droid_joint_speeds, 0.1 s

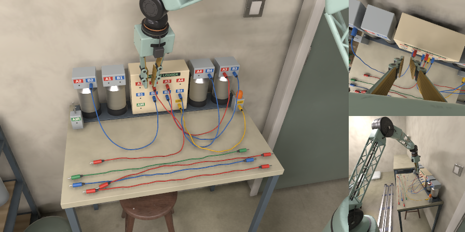R joints 46 34 86 -9 49 40, 625 -671 219, 5 -23 -97, -98 -18 -1, 24. Torso joints 15. Base. Camera 772 299 847, -20 -75 -63, -97 22 4

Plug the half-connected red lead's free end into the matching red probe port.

[-0.13, -0.06, 0.10, 0.14, -0.15, -0.63, 0.87, 0.000, 0.000, 0.000, 0.00]
